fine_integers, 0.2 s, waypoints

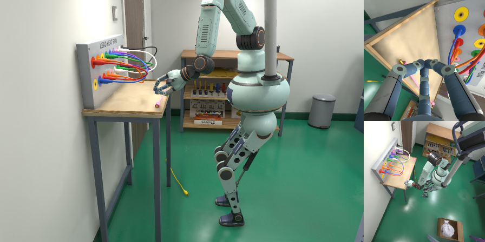R 435 293 916, 82 -25 -52, 23 -69 69, 0, tips 0 -7 148, 6 4 147, -7 4 147. Base. Camera 273 1530 1245, 4 -93 -36, -100 -4 1
43538,29344,91575,22176,7318,10710,0,0,-724,14760,576,373,14746,-706,402,14747,0,0,0

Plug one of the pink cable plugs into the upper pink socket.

42891,30724,93545,22172,7429,10805,155,0,-1358,14604,1065,701,14596,-1151,667,14598,41,0,-1
